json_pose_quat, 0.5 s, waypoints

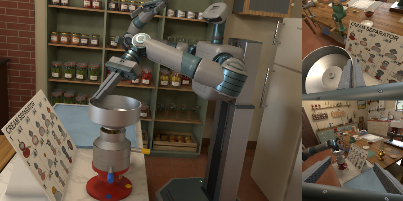R 464 -51 598, 55 77 -33, 73 -63 -27, 128. L 724 547 310, 61 41 -67, 56 -83 1, 4. Base. Camera 801 1526 601, -25 -93 -28, -97 23 9
{"right": {"position": [0.464, -0.051, 0.598], "rotation": [0.338, -0.769, -0.267, -0.472], "gripper": 0.128}, "left": {"position": [0.724, 0.547, 0.310], "rotation": [0.116, -0.874, -0.270, -0.388], "gripper": 0.004}, "base": [0.000, 0.000, 0.000]}

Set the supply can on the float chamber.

{"right": {"rotation": [0.338, -0.769, -0.267, -0.473]}, "left": {"position": [0.726, 0.548, 0.300], "rotation": [0.123, -0.875, -0.267, -0.385], "gripper": 0.000}}
